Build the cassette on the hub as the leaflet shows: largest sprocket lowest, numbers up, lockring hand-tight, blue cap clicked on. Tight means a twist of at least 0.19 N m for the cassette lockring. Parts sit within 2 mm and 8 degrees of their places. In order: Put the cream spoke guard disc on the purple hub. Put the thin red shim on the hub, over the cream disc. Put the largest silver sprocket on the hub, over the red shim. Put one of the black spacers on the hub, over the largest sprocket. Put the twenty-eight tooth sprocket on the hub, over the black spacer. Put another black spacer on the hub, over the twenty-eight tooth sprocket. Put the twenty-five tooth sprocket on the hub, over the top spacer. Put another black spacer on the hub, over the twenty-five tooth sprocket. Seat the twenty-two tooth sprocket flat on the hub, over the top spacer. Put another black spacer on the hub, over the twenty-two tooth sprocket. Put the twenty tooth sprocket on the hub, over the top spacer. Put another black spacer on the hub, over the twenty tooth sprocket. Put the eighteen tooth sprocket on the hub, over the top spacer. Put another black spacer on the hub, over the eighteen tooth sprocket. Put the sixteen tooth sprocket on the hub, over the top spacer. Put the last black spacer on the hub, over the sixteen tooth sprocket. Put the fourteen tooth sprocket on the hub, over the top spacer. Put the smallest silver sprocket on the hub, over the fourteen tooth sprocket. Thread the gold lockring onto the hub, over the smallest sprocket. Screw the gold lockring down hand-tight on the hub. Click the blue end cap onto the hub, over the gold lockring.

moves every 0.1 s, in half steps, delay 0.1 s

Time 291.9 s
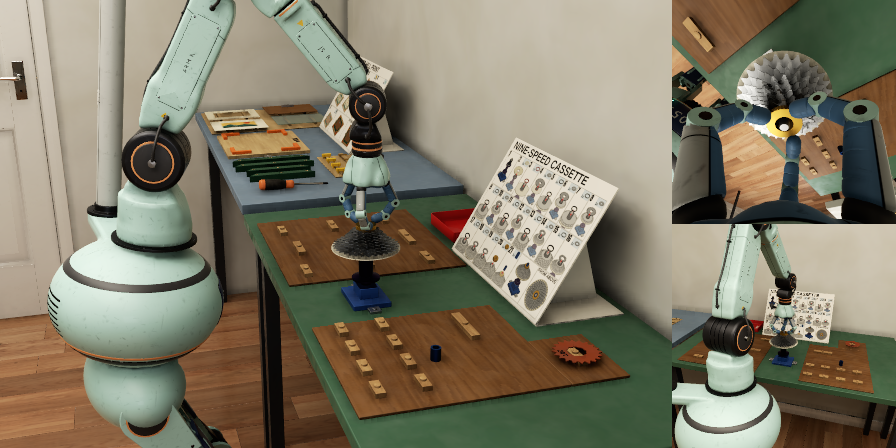C520 R516646643500600500569501427034t500476632i524501631m485522631e455522642

Rt500506497i487505495m505485495
Rt500501500i500500499m501500500
Rt500498500i502501500m498501500
Rt500496500i504503500m496502500
R501502496t500494501i506507501m493501501
Rt500494501i504510501m492496501
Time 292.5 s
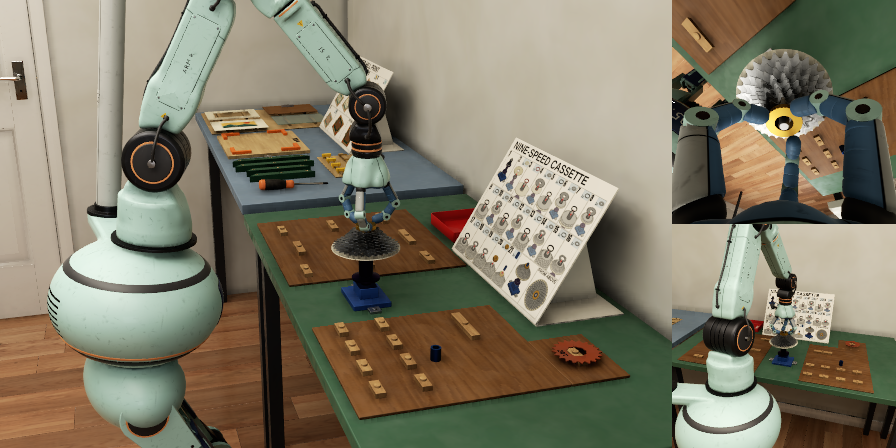C520 R516646642500600501567501426041t500472632i528503631m482523631e455522642

Rt500497500i500510501m494495501
Rt500500501i497508501m495494501
Rt500501500i497505500
Ri498503500m498497500
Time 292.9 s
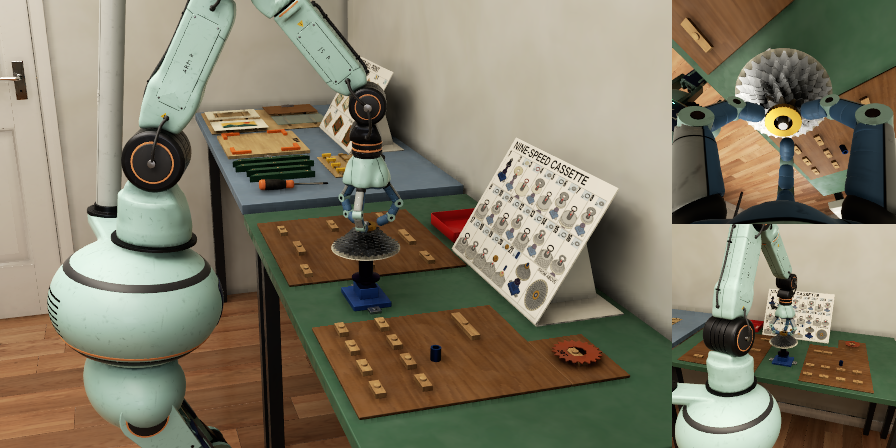C520 R516646642500600501567501426044t500469633i527513632m475517632e455522642

hold
Rm499499500
hold
R500490500
R500474500
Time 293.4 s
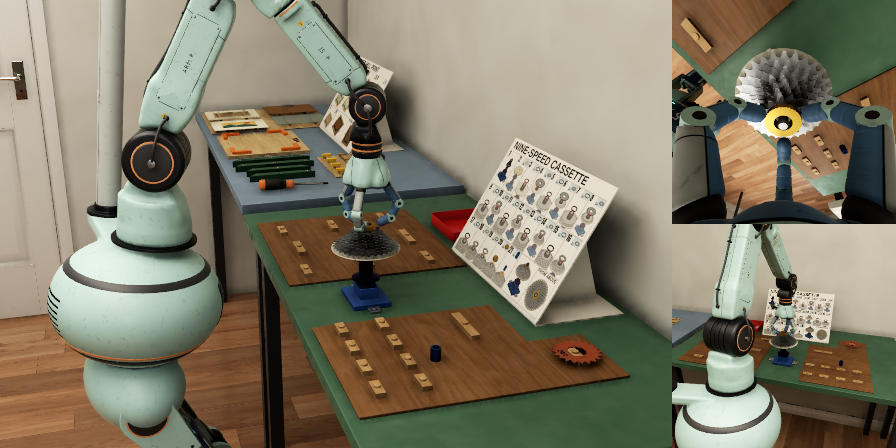C520 R516645642500600501567501426044t500470633i526515632m474515632e455522642

R500462497498496499500t500508500i496498500m504498500
R505458491498490499500
R507464488500480500500t500506500i496498500m504498500
R506482487499470502500t500503500i496498500m504498500
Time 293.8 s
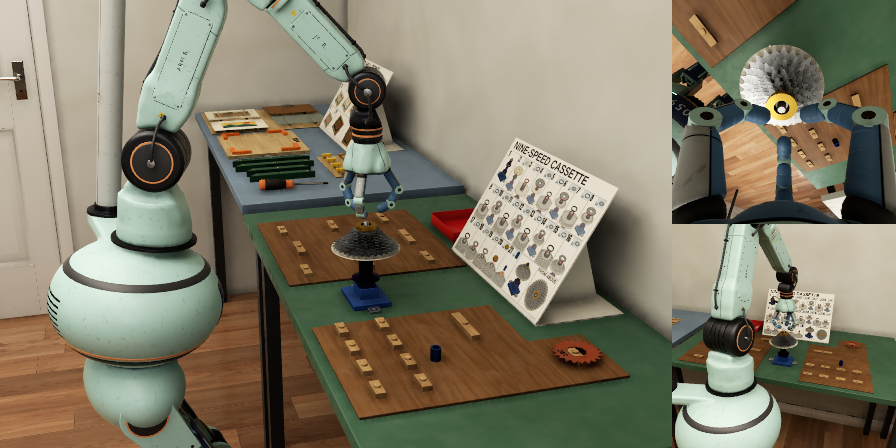C520 R517637641500600500573500431034t500477633i523513632m477513632e450520641

R506494487499464502500t500498500i499500500m500499500
R507498485500464500500t500502498i495497497m505497497
R508498483500464500500t500501500i498499500m502499500
R508500483500464500500t500503498i494497497m506497497
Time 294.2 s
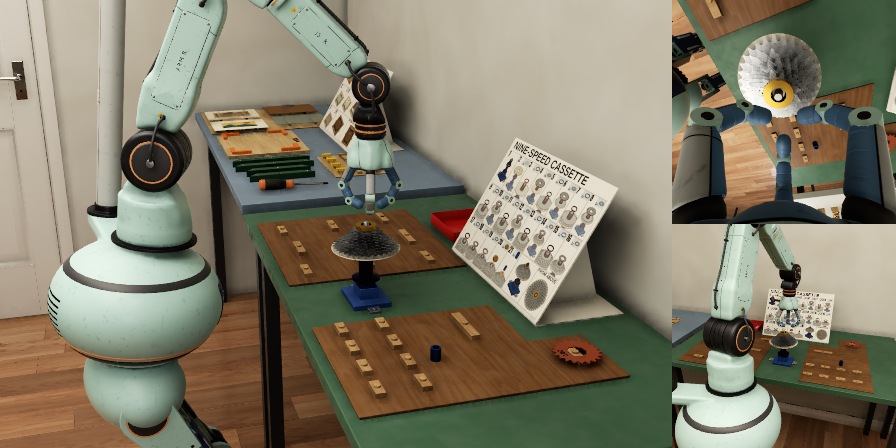C520 R518636637500600500588500453028t500478631i519511631m481511631e450520641

R508500483500464500500t500507496i490494494m510494494
R508500483500464500500t500501500i498499500m502499500
R509502482500464500500t500498502i503502503m497502503
R508502483500464500500
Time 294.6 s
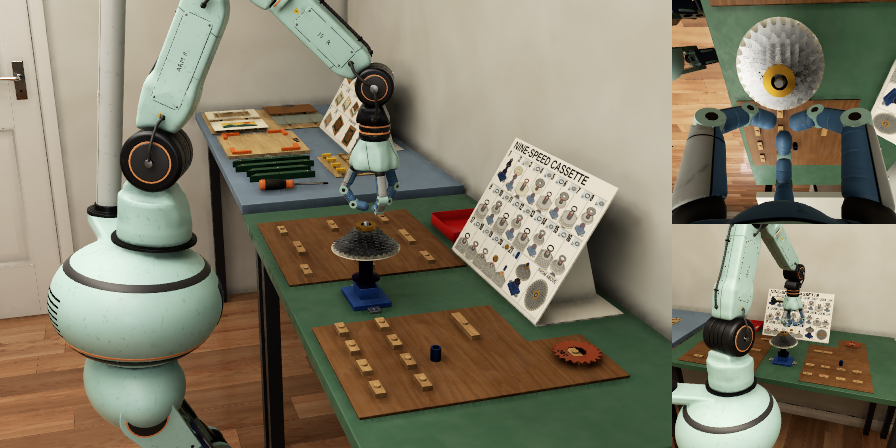C520 R520636633500600500598500479020t500480631i515509630m485509630e452521640

R506502482500464500500
R506502482500464500500m498501501
R509504479500464500500
R512508472500464500500
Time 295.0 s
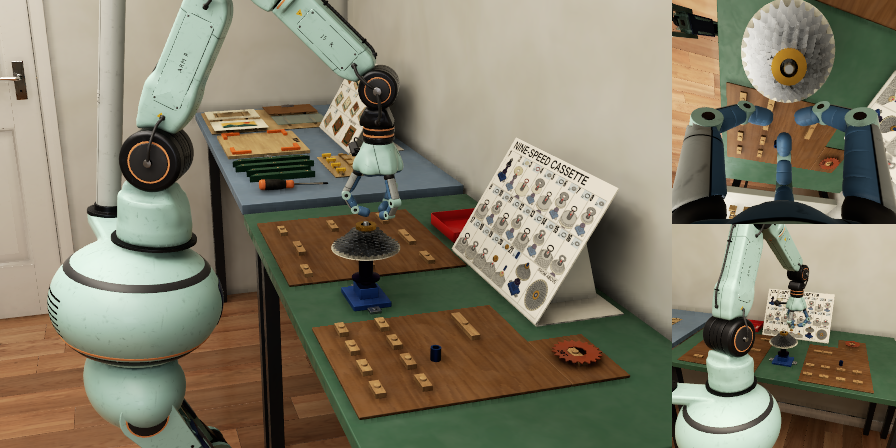C520 R522636629500600500600500507027t500478632i519511632m481511632e454521638

R518516458500462500500
R526526444501464498500
R529534434501464498500
R530538430498464499500
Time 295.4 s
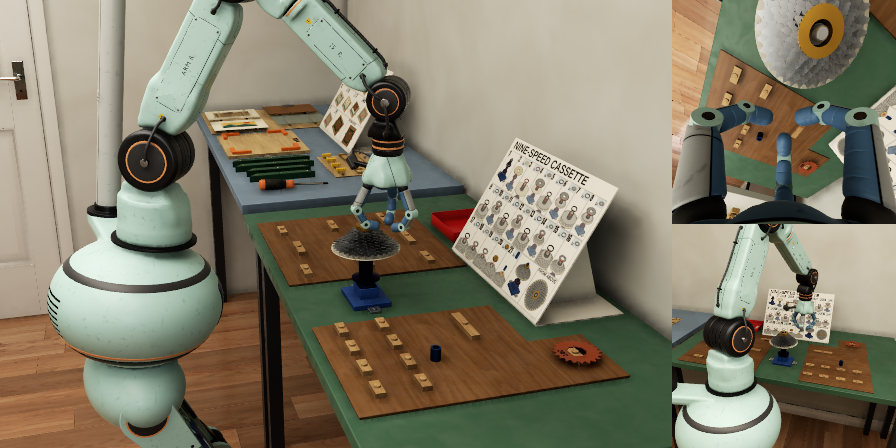C520 R526642618500600501594500534028t500478632i519511632m481511632e461525634

R530538430498464499500
R529538431498464499500
R528538433498464499500
R529536434500464500500
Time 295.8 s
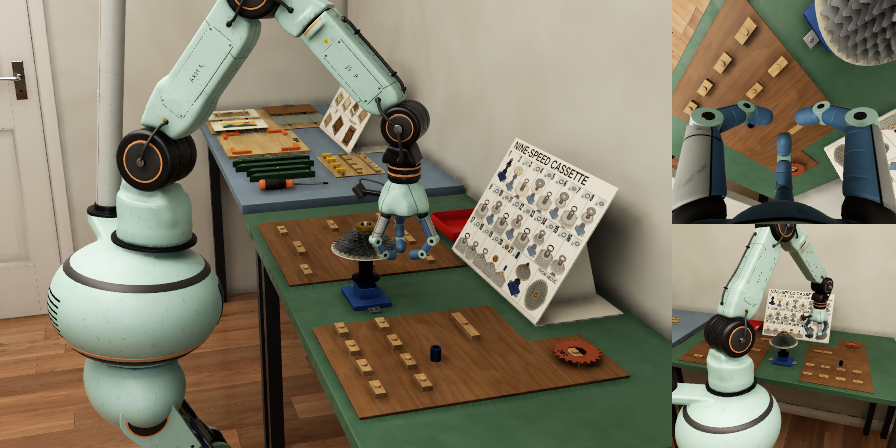C520 R533650603500600500581500558028t500478632i519511632m481511632e471532626

R531536432500464500500
R531538432498464499500
R529538431500464497500
R529538431500464497500
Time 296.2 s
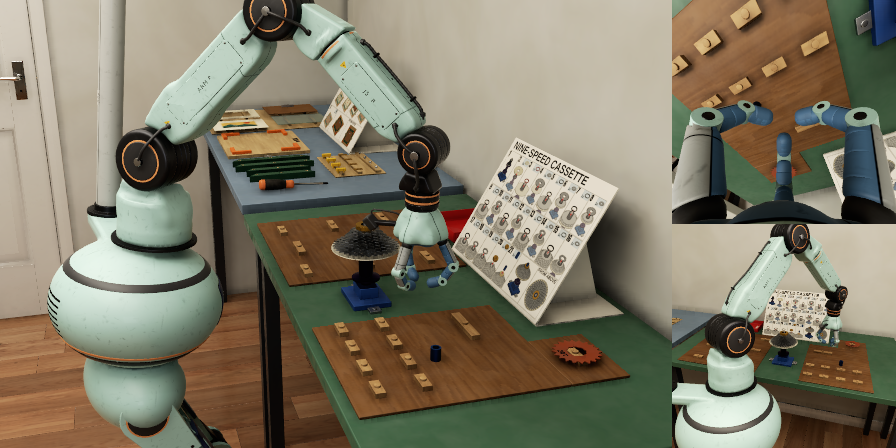C520 R539658588499600501562500578028t500478632i519511632m481511632e479541617

R527540437498464499500
R525542446498468499500
R517544462498478499500
R508542481
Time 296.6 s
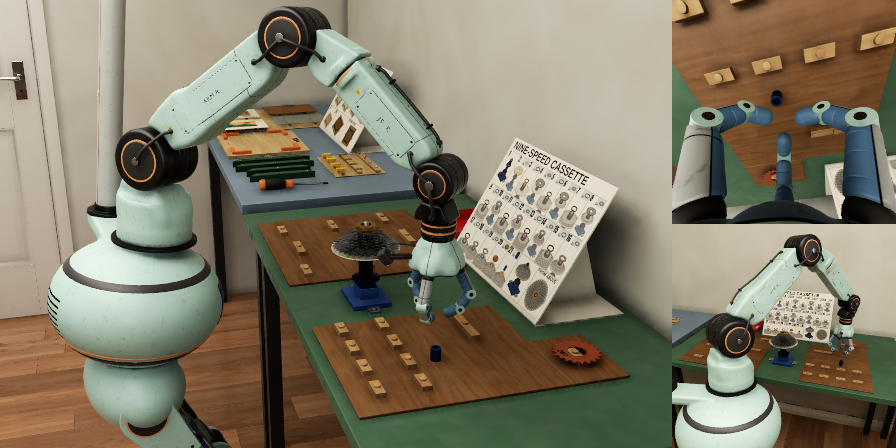C520 R545667576499600500543500590028t500478632i519511632m481511632e486551609

R503532492
R501514498
hold
hold
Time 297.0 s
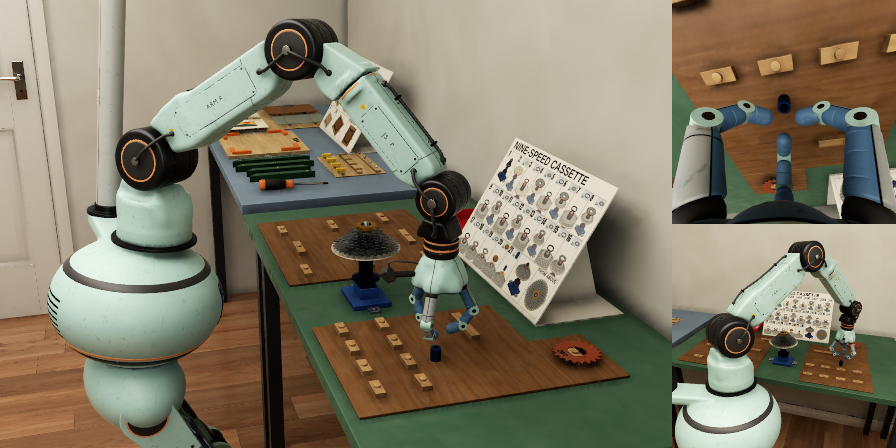C520 R545671575500600500542500591028t500478632i519511632m481511632e487553608

hold
R500510500
R498522499
R498532499
